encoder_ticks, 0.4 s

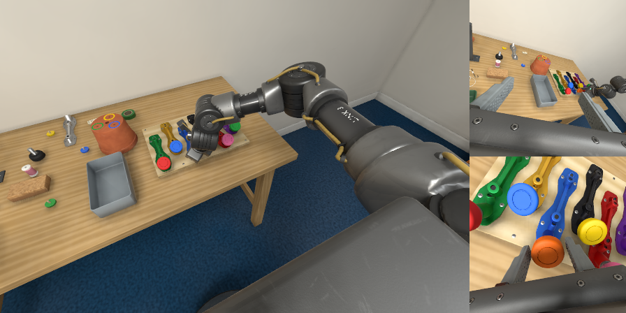R joints 83 20 -104 90 -57 -38 -66, 649 -133 51, 57 3 -82, 53 -77 34, 58. L joints -19 62 64 142 -65 5 -64, 414 412 350, 84 -44 -31, -37 -89 25, 110. Torso joints 744. Base. Camera 120 -34 622, 59 -29 -76, -44 -90 0
2997,2277,861,3074,1396,1618,1296,58,1836,2749,2773,3666,1303,2101,1323,110,744,0,0,2048

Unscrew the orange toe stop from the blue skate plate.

2902,2295,1019,3061,1328,1542,1839,58,1835,2745,2771,3666,1303,2099,1318,110,747,0,0,2048
